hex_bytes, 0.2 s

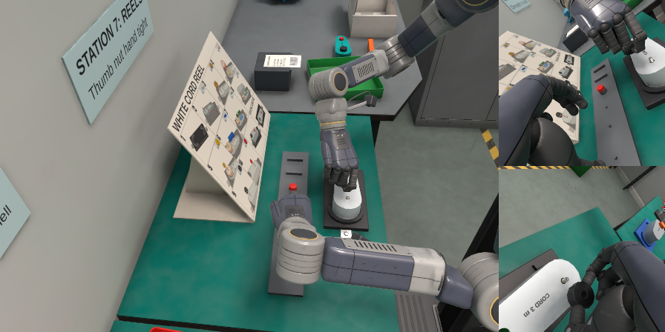R 175 705 670, -9 99 -5, 25 -3 -97, 14, tips 18 26 106, 18 66 108, 6 45 64, -10 42 57, -21 41 52. L 63 672 522, 0 94 34, -1 34 -94, 65, tips 15 -7 125, 24 -87 126, 7 -86 125, -10 -40 66, -21 -39 60. Base. Camera 794, -4 69 73, 100 6 0

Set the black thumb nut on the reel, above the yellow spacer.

8438BB8368198B05A3FFF80080080080080080080080080080080080080080080080080080080080080052D800800800800800800800800800800800800800800800800800800
